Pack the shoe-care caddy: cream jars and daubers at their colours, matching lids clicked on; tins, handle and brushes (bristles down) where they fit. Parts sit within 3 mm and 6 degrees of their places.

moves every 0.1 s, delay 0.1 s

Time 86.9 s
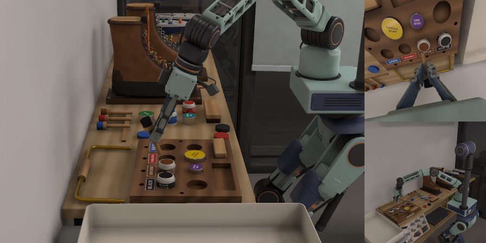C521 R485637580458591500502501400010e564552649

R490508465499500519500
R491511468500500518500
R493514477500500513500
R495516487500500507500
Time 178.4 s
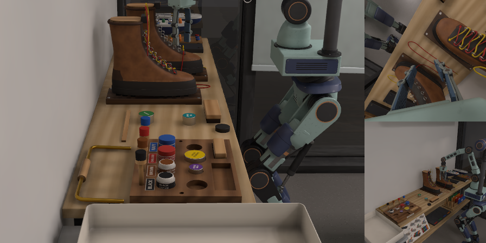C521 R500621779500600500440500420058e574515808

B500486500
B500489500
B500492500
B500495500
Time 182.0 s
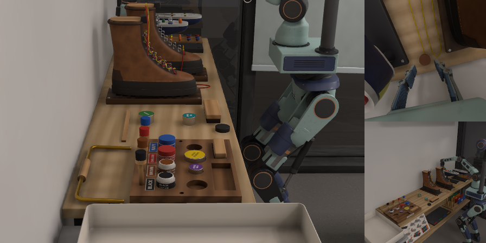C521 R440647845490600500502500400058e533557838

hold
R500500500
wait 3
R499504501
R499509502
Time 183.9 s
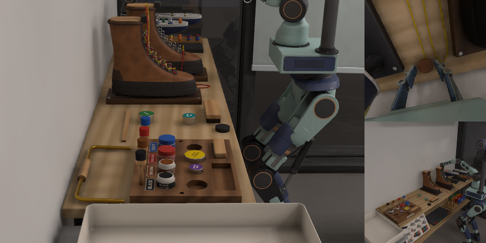C521 R439663845490599500502500400054e529565838

hold
hold
hold
hold
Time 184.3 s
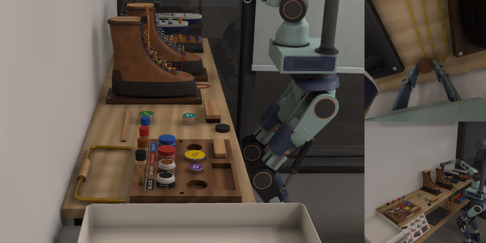C521 R439663845490599500502500400045e529565838

hold
R501494500
R501485500
R502471500
R502460500
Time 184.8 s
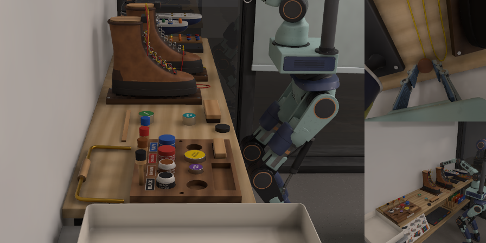C521 R439660845490599500502500400045e530563838

R503451500
R505449500
R510449500
R517451500
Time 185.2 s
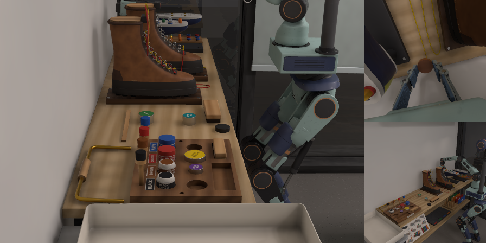C521 R440640845489599500502500400045e534554837

R529461500
R539471500
R548483501
R553494501
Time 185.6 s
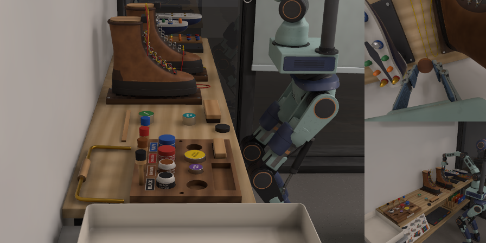C521 R452622845489599500502501400045e546537837

R554500500
R553501499
R552500496
R551500491
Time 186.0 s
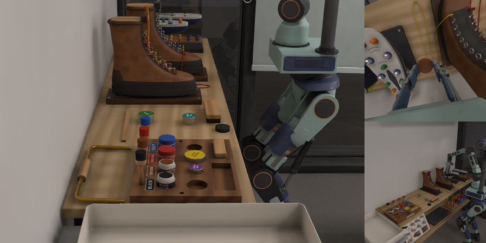C521 R476620846489599500502500400045e566521835

R547500480
R540500469
R530501459
R522501453
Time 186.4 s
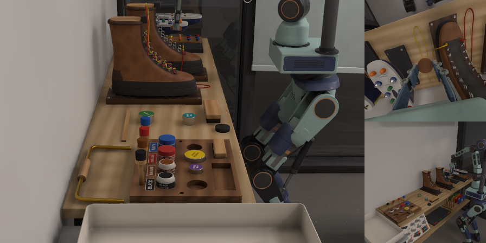C521 R496620837489599500502500400045e583512828

R518500450
R517500450
R517500452
R515500458
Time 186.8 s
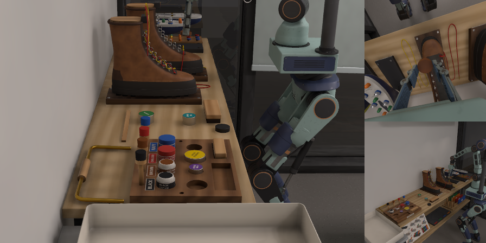C521 R505621816489599501502501400045e590509821

R510500470
R506500482
R503500492
hold
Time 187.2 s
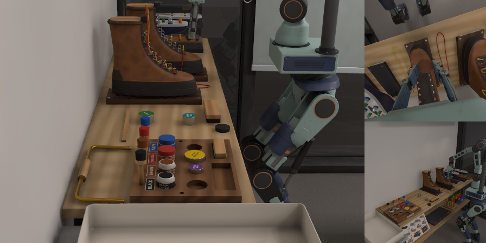C521 R510621802490599500502501400045e593509818

R500500500
hold
hold
B500501500
B500503500
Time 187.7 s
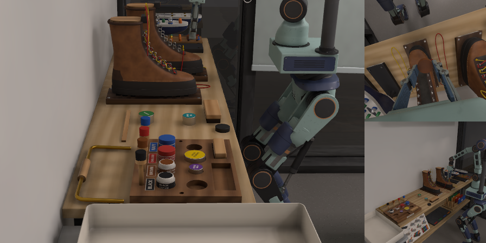C521 R511621801490599500502500400045e593509818

B500505500
B500507500
B500509500
B500511500
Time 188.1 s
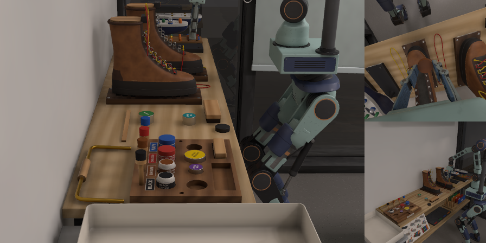C521 R511621799490599500502500400045e593509816

B500513500
B500515500
B500516500
B500518500
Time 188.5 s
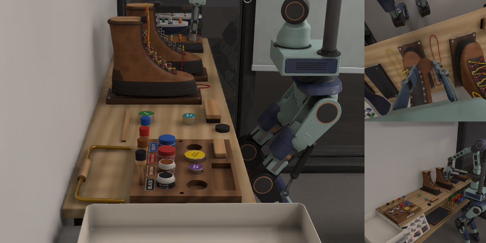C521 R511621793490599500502500400045e594509810

B500520500
B500522500
B500524500
B500525500
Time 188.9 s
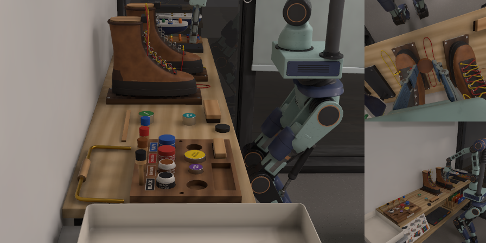C521 R511621784490599500502500400045e594509801

B500526500
B501528499
B501530499
B500531500
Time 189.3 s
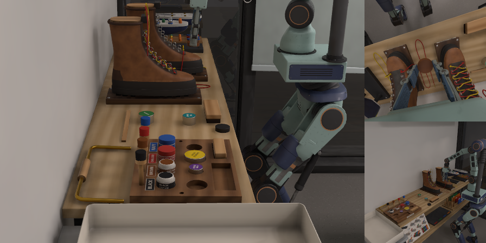C521 R511620772490599500502500400045e594509790

B500532500
B500533500
B500533500
B500535500
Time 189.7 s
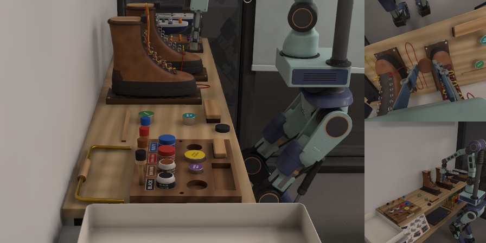C521 R512621758490599500502500400045e594509775

B500536500
B500537500
B500537500
B500538500
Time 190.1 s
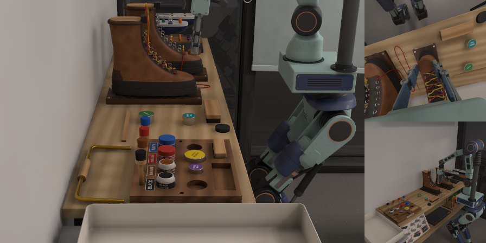C521 R512621741490599500502500400045e595509759

B500540500
B501540499
B501540499
B500540500
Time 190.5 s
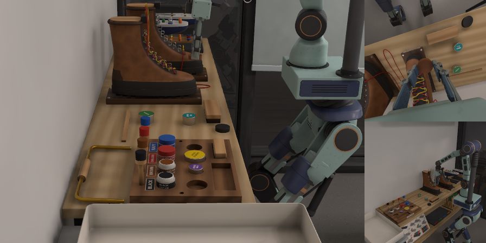C521 R512620724490599500501500400045e595509742

B500540500
B500540500
B500540500
B500540500
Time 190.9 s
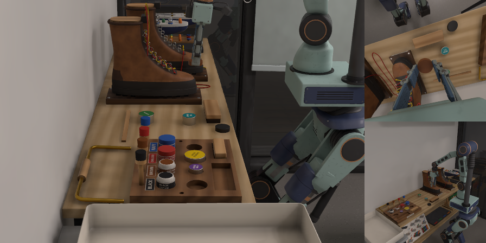C521 R513621707490599500502500400045e595509725

B500540500
B500539500
B500538500
B500538499
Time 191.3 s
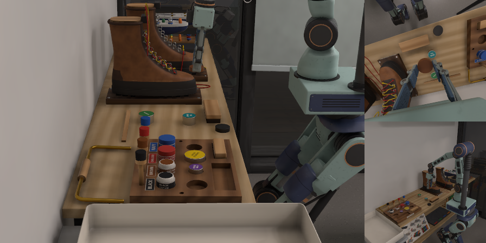C521 R513621689490599500501500400045e596509707

B501537499
B501536500
B500536500
B500535500
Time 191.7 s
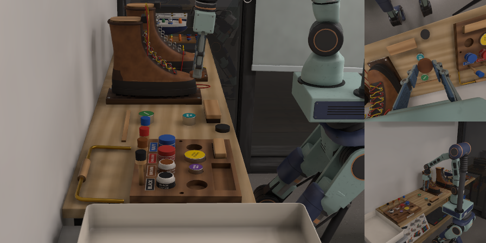C521 R513621673490599500501500400045e596509690

B500533500
B500532500
B500531500
B500530500
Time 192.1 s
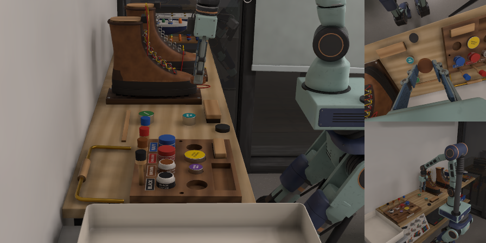C521 R514621658490599500501500400045e596509675

B500529500
B500528500
B500527500
B500525500
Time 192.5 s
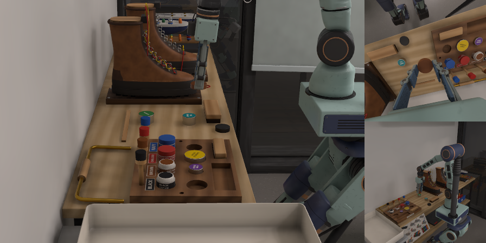C521 R514621645490599500501500400045e597509662

B500522500
B500520499
B500519499
B500518500
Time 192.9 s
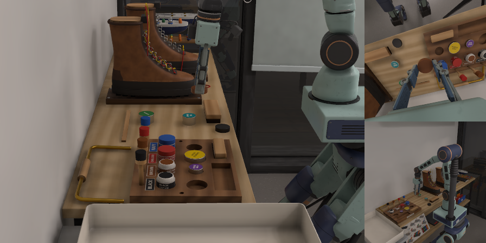C521 R514621636490599500501500400045e597509652

B500516500
B500514500
B501512500
B501510500
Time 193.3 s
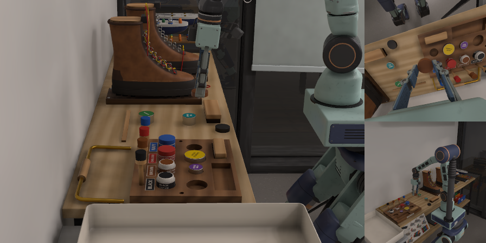C521 R514620629490599500501500400045e597509645

B500507500
B499506500
B500504500
hold
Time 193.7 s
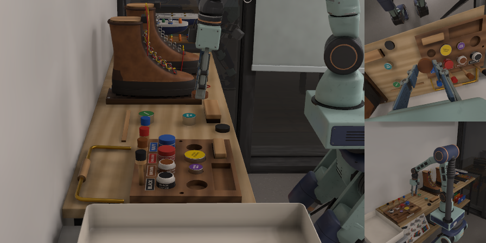C521 R514620626490599500501500400045e597509641

hold
hold
hold
R500500499
R498500495
